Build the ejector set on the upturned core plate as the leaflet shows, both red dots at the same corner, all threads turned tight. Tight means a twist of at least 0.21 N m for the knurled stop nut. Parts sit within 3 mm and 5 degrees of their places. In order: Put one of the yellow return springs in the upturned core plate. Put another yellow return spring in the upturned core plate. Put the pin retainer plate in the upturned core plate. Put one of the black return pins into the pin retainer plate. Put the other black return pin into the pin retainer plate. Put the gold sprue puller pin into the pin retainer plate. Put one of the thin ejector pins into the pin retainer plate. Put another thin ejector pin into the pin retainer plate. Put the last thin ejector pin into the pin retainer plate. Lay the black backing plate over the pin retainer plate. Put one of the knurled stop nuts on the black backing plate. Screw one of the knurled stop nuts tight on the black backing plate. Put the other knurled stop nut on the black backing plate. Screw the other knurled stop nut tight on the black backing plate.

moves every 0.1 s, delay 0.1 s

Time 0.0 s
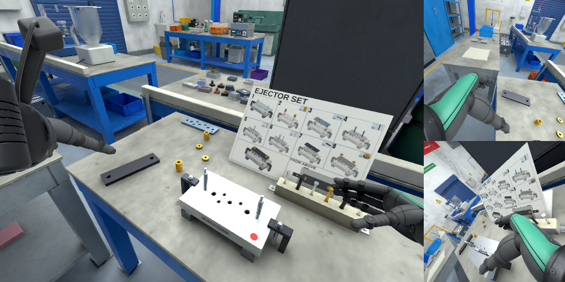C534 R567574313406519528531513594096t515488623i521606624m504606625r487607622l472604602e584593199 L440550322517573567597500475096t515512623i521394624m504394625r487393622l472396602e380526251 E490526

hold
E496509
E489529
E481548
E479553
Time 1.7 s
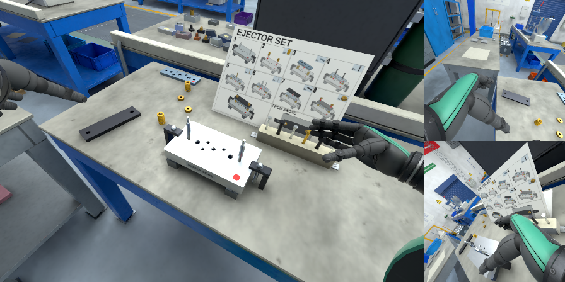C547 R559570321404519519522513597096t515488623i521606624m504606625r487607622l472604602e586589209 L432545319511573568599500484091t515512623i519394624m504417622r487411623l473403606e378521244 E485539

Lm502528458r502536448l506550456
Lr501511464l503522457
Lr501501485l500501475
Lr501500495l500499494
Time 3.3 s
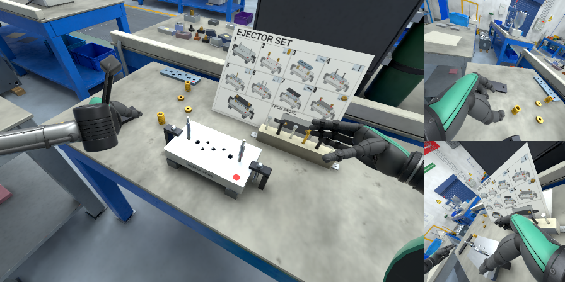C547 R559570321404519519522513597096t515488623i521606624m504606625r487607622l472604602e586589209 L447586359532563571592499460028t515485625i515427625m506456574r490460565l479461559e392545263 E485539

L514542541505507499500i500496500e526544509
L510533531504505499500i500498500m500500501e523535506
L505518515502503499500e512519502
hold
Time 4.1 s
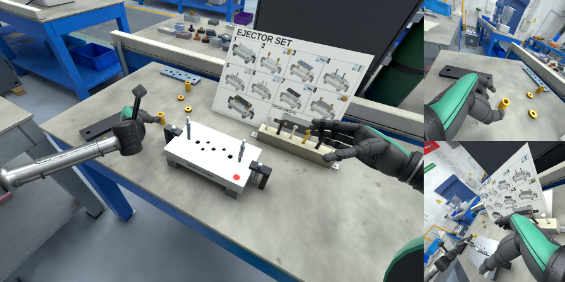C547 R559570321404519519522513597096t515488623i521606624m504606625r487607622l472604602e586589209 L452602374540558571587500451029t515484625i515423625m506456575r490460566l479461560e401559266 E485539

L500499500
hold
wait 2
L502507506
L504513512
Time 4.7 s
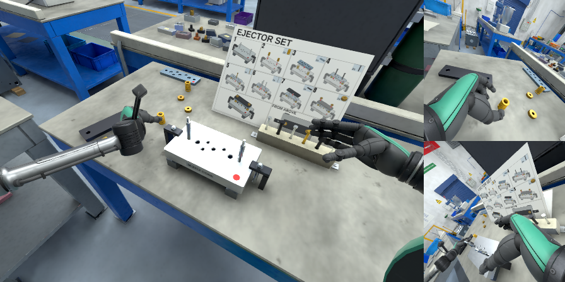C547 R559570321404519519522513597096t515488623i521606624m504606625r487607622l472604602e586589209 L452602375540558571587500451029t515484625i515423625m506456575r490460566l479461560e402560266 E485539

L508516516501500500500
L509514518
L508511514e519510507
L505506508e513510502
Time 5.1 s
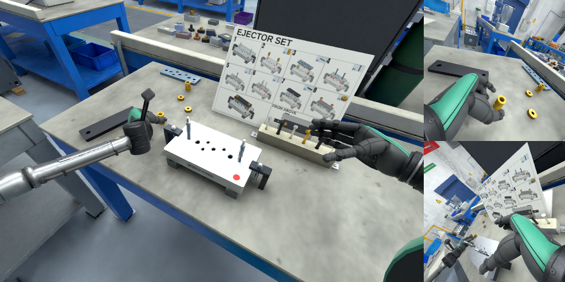C547 R559570321404519519522513597096t515488623i521606624m504606625r487607622l472604602e586589209 L456609382540557572587500451029t515484625i515423625m506456575r490460566l479461560e410563270 E485539

L502503503
hold
hold
hold
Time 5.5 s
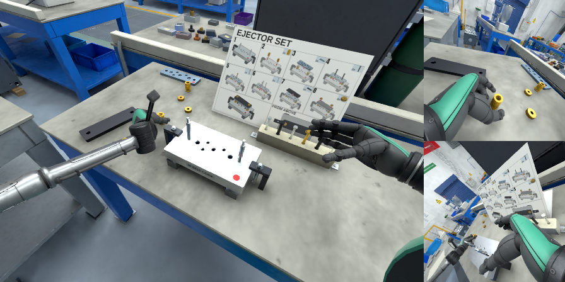C547 R559570322404519519522513597096t515488623i521606624m504606625r487607622l472604602e586589209 L457611383540557572587500451029t515484625i515423625m506456575r490460566l479461560e411565270 E485539

Lt500494500i500505500
L500499500
Lt500494500i500505500
Lt500495500i500505500
Lt500495500i500505500
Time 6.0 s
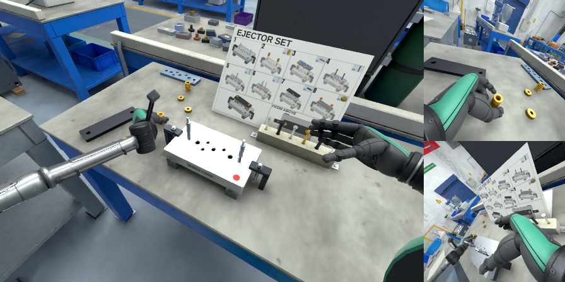C547 R559570322404519519522513597096t515488623i521606624m504606625r487607622l472604602e586589209 L457611383540557572587500451019t515477625i515429626m506456575r490460566l479461560e411565270 E485539

Lt500495500i500505500
Lt500494500i500505500
Lt500494500i500505500
Lt499494500i500506500
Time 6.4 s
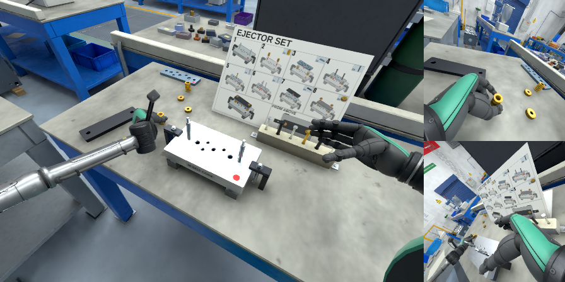C547 R559570322404519519522513597096t515488623i521606624m504606625r487607622l472604602e586589209 L457611383540557572587500451011t516472625i515434626m506456575r490460566l479461560e411565270 E485539

Lt500495498i500505498m500500499r500500499
Lt500489496i501511496m500500497r500500497l500500498
Lt502483494i503517494
Lm500500497r500500497l501500497
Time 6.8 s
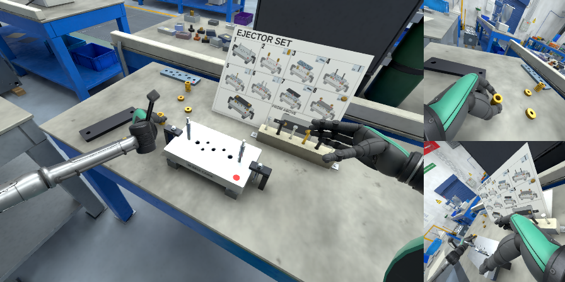C547 R559570322404519519522513597096t515488623i521606624m504606625r487607622l472604602e586589209 L457611383540557572587500451009t515470624i515436625m506456572r490460564l479461558e411565270 E485539

Lt502483495m500500497r500500497
Lm500500497r500500497l501499497
Lm500500497r500500497
Lm500500497r500500497l500500498
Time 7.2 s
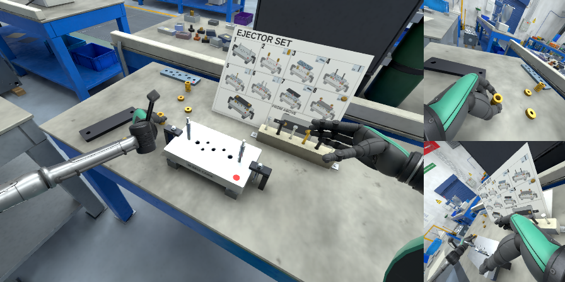C547 R559570322404519519522513597096t515488623i521606624m504606625r487607622l472604602e586589209 L457611383540557572587500451009t515470624i516436625m507456568r490460560l479460555e411565270 E485539

L500495500m500500497r500499497l500500498
L500488500
L500475500500501500500m500500497r500499498l500499498
L499462500500502500500
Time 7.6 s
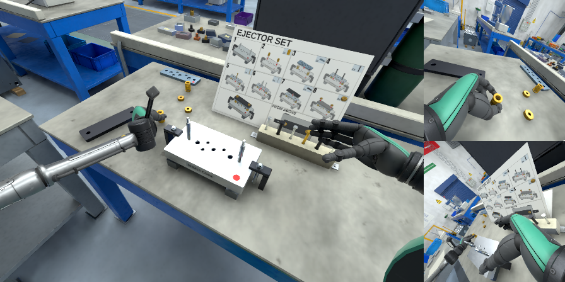C547 R559570322404519519522513597096t515488623i521606624m504606625r487607622l472604602e586589209 L457605383540557571587500451009t515470624i516436625m507456565r490459558l479460553e410563270 E485539

L499453500500503500500e485478502
L500448500500504500500m500499498r500499499l500499499e485474502
L499446500499505501500e486475501
L499445500499506501500e488476501
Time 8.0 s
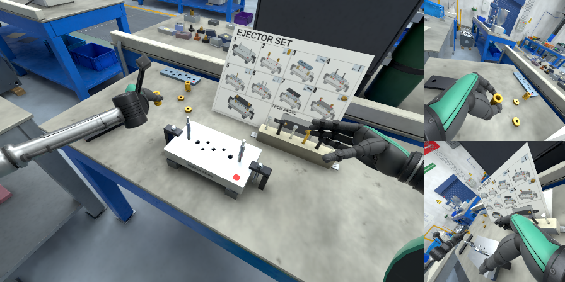C547 R559570322404519519522513597096t515488623i521606624m504606625r487607622l472604602e586589209 L456583383544558569584500446009t515470624i516436625m507455563r490458556l478459551e404554270 E485539

L500446500500505500500r499498499e490476501
L500445500500505500500e492475501
L504447496500506500500e493476500
L509451488500507500500e492479497
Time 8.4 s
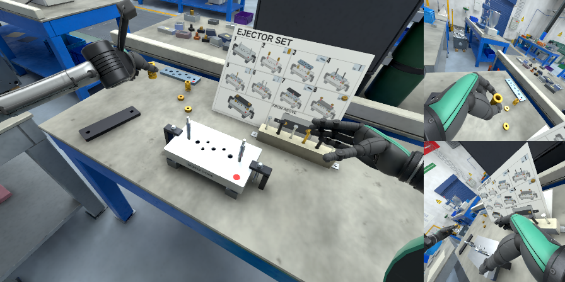C547 R559569321404519519522513597096t515488623i521606624m504606625r487607622l472604602e586589209 L457560382549558565580500440009t515470624i516436625m507455562r490457556l478458551e400543271 E485539

L517461478500509500500e491484495
L526476469500510500500e490491493
L531488463500510500500e491497493
L534496460500510500500e493501493
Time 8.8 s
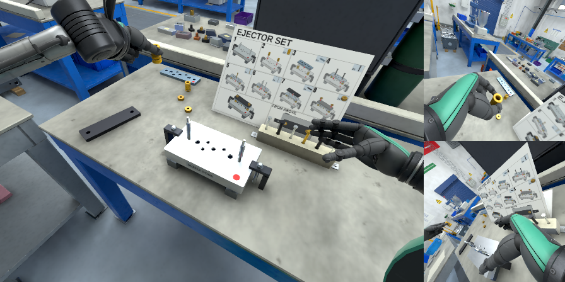C547 R559570321404519519522513597096t515488623i521606624m504606625r487607622l472604602e586589209 L468548370557558558571501429009t515470624i516436625m507455562r490457556l478458551e396538268 E485539

L534501460499510500500e494502494
L534504460499511500500e496503496
L529516465499510500500e496509495
L521532476500509499500e496516493
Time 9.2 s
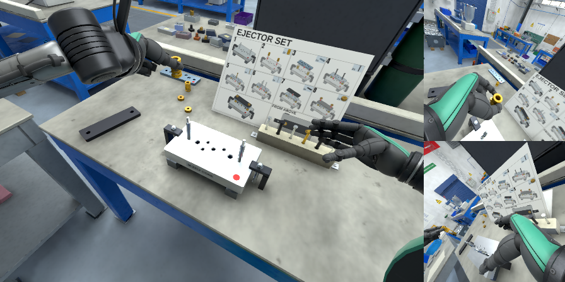C547 R559570322404519519522513597096t515488623i521606624m504606625r487607622l472604602e586589209 L482550353565558549560500420009t515470624i516436625m507455562r490457556l478458551e394540266 E485539

L512545487500508499500e496521491
L505550495500506500500e496524490
L501539499500504500500e498518492
L500521500
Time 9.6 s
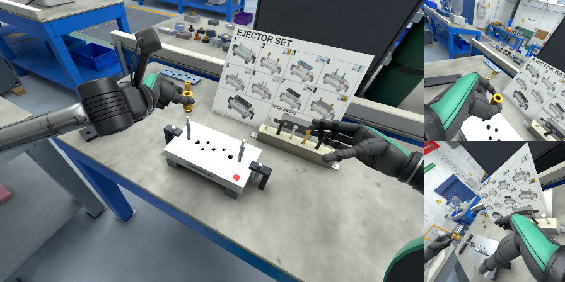C547 R559570322404519519522513597096t515488623i521606624m504606625r487607622l472604602e586589209 L485569349570558543552500415009t515470624i516436625m507455562r490457556l478458551e393549262 E485539

hold
L500501499
hold
hold
hold
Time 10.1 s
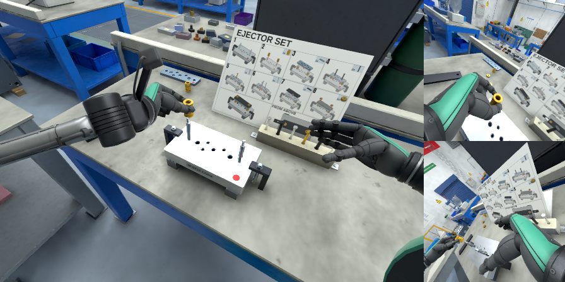C547 R559570322404519519522513597096t515488623i521606624m504606625r487607622l472604602e586589209 L485571349570558542552500414009t515470624i516436625m507455562r490457556l478458551e393550262 E485539

hold
L498503500
L496506501t503483495
L497508501
L499509500
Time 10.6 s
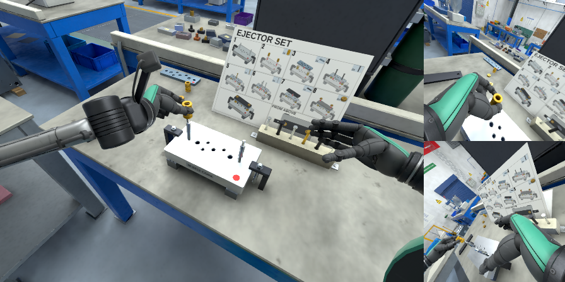C547 R559570322404519519522513597096t515488623i521606624m504606625r487607622l472604602e586589209 L484574349570558542552500414009t516470624i516436625m507455562r490457556l478458551e392551261 E485539

L500511500
L500513500
L500517499
L500520499
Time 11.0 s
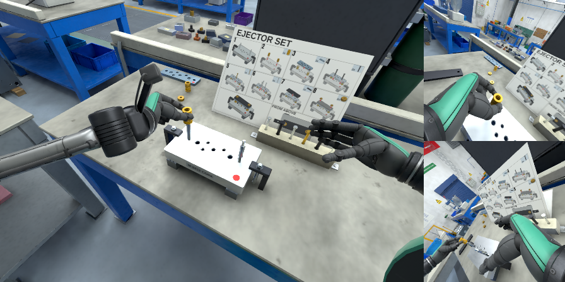C547 R559570322404519519522513597096t515488623i521606624m504606625r487607622l472604602e586589209 L484580349570558542552500414009t516470624i516436625m507455562r490457556l478458551e393555260 E485539

L500522500e501509498
L500523500e502508498
L500522500e502510497
L500520500e502509497
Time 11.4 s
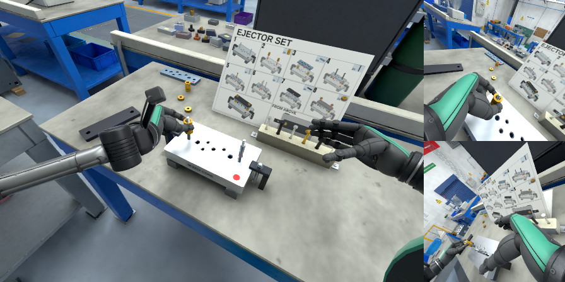C547 R559570322404519519522513597096t515488623i521606624m504606625r487607622l472604602e586589209 L484589349570558542552500414009t517470624i516437625m507455562r490457556l478458551e394559259 E485539

L500516500
L500509500
L500504500
hold
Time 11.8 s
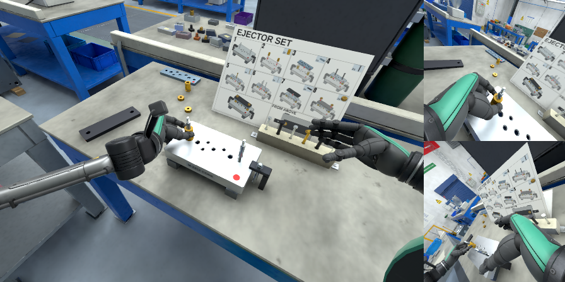C547 R559570321404519519522513597096t515488623i521606624m504606625r487607622l472604602e586589209 L484594349570558542552500414009t517470624i516437625m507455562r490457556l478458551e394561259 E485539

hold
Lt501491498i501508498
Lt500501500i500501500
Li500499500
Lt500501500i500498500
Lt500501500i500498500
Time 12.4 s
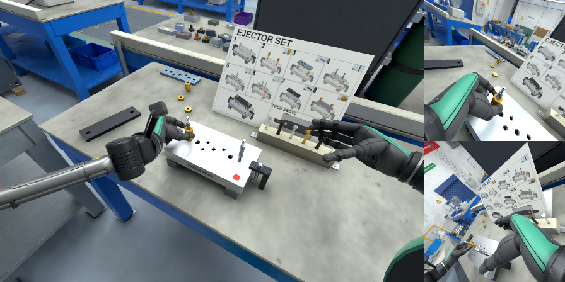C547 R559570322404519519522513597096t515488623i521606624m504606625r487607622l472604602e586589209 L484594349570558542552500414012t516472625i516435625m507455562r490457556l478458551e394561259 E485539

Lt500502500i500497500
Lt500509500i500492500m500501504r500502504l500501503
Lt499511500i499490500m500502507r500501504
Lm500501508r500502507l501502506
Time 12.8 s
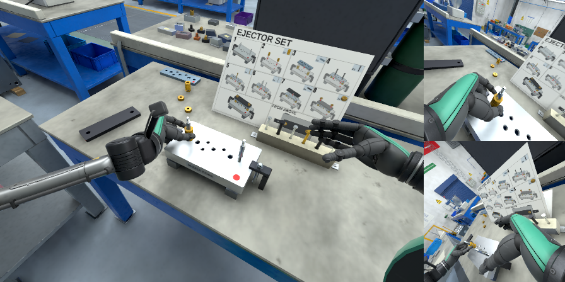C547 R559570322404519519522513597096t515488623i521606624m504606625r487607622l472604602e586589209 L484594349570558542552500414023t516480625i516427625m507456566r490458559l478459553e394561259 E485539

Lm500500506r500500504
Lm500500505r500499503l500500503
Li500499500r500500502l500500502
hold
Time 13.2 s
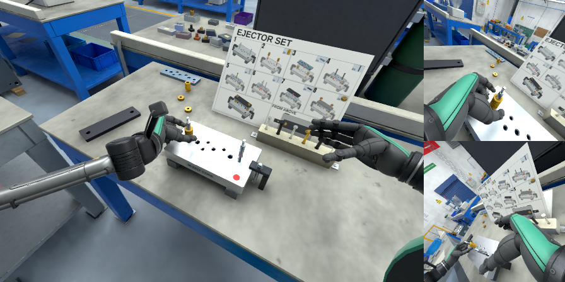C547 R559570322404519519522513597096t515488623i521606624m504606625r487607622l472604602e586589209 L484594349570558542552500414029t515484625i515423625m507457574r490459564l478461559e394561259 E485539

hold
Lr500501501l501500501
hold
L500492500r500500501
L500479500r500500501
L500467500
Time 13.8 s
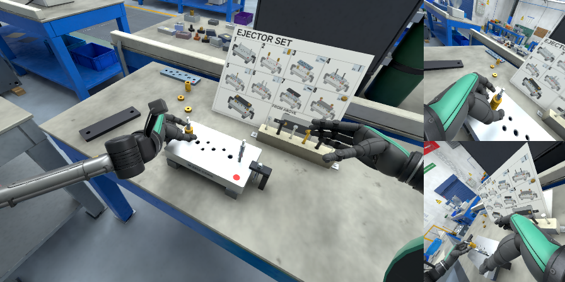C547 R559570321404519519522513597096t515488623i521606624m504606625r487607622l472604602e586589209 L484590349570558542552500415029t515484625i515423625m507457574r490459565l479461560e394559259 E485539

L500458499500501500500e494478506
L500453500e494474507
L500450500e496474507
L500460499e499480505
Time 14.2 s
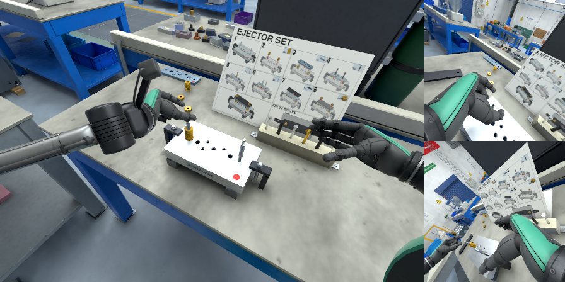C547 R559569321404519519522513597096t515488623i521606624m504606625r487607622l472604602e586589209 L484570349570558542551500414029t515484625i515423625m507457574r490460566l479461560e392549262 E485539

L500481499
L500495500
hold
hold
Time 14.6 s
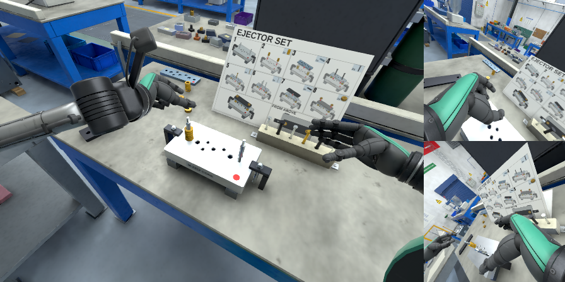C547 R559570322404519519522513597096t515488623i521606624m504606625r487607622l472604602e586589209 L484565349570558542551500414029t515484625i515423625m507457574r490460566l479461560e392547262 E485539

hold
B500501499
B503505491
B508513477
B514522462
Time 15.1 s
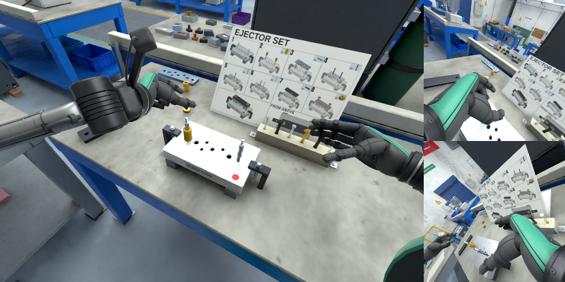C546 R559570322404519519522513597096t515488623i521606624m504606625r487607622l472604602e585589210 L484565349570558542551500414029t515484625i515423625m507457574r490460566l479461560e390547263 E485539

B520529448
B524534438
B526537432
B527538431
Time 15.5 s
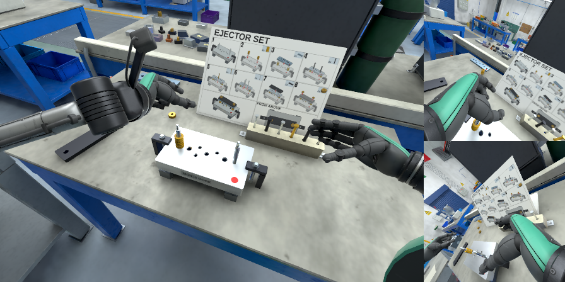C547 R559570322404519519522513597096t515488623i521606624m504606625r487607622l472604602e586589210 L484565349570558542551500414029t515484625i515423625m507457574r490460566l479461560e392547262 E485539

B525536434
B522532441
B518526452
B512519467
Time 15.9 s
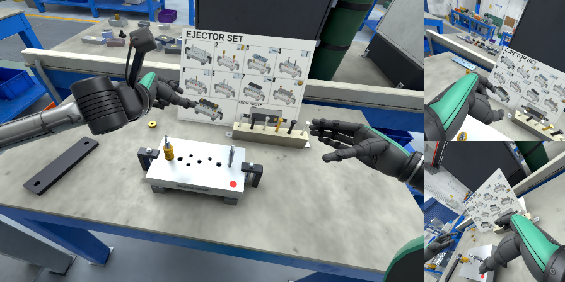C547 R560570321404520519522513597096t515488623i521606624m504606625r487607622l472604602e587589209 L484566349570558542551500414029t515484625i515423625m507457574r490460566l479461560e392547262 E485539

B506510483
hold
hold
hold
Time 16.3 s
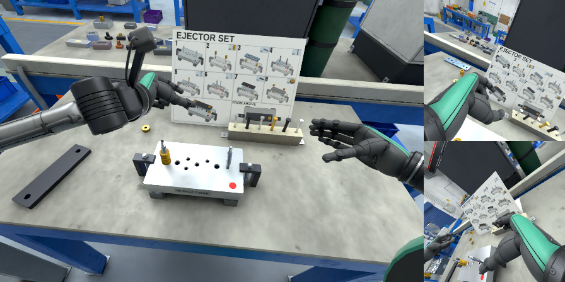C547 R559570322404519519522513597096t515488623i521606624m504606625r487607622l472604602e586589209 L484565349570558542551500414029t515484625i515423625m507457574r490460566l479461560e391547262 E485539

hold
hold
hold
hold
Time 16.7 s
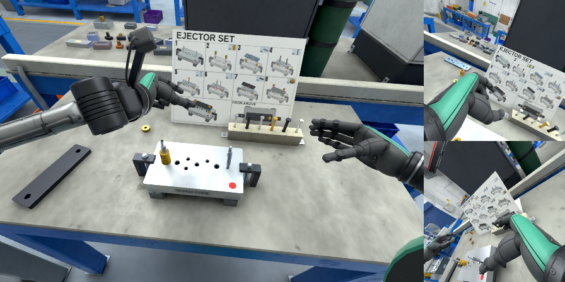C547 R559570321404519519522513597096t515488623i521606624m504606625r487607622l472604602e586589209 L484566349570558542551500414029t515484625i515423625m507457574r490460566l479461560e392547262 E485539

L484510512501495500500
L467521524501489499500
L460526528501487499500
L460525528501487499500e500510496
